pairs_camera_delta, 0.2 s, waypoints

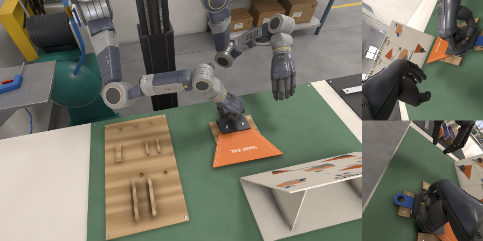R 188 -16 883, 3 61 79, 100 2 -5, 1, tips 18 36 106, 18 60 107, 6 45 63, -10 42 56, -22 42 51. L 355 -99 833, 28 80 54, 34 -61 72, 30, tips 15 -24 125, 21 -69 126, 4 -69 125, -12 -70 122, -27 -72 109. Base. Camera 699, -3 -62 -78

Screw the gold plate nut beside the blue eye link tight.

R: position x=+1 y=+0 z=+0 rotation rx=-0.1 ry=+0.3 rz=+0.0 grip=-1 thumb thumb_x=-1 thumb_y=+2 thumb_z=-1 index index_x=+0 index_y=-1 index_z=-1 middle middle_x=+0 middle_y=+0 middle_z=+0 ring ring_x=+1 ring_y=+0 ring_z=+0 little little_x=+1 little_y=-1 little_z=+1 | L: position x=+1 y=+0 z=+0 rotation rx=+0.0 ry=+0.1 rz=-0.1 grip=-1 thumb thumb_x=+0 thumb_y=+0 thumb_z=+0 index index_x=+0 index_y=+0 index_z=-1 middle middle_x=+0 middle_y=+0 middle_z=+0 ring ring_x=+0 ring_y=+0 ring_z=+0 little little_x=-1 little_y=+1 little_z=+0 | base forward=+0 left=+0 turn_left=+0.0
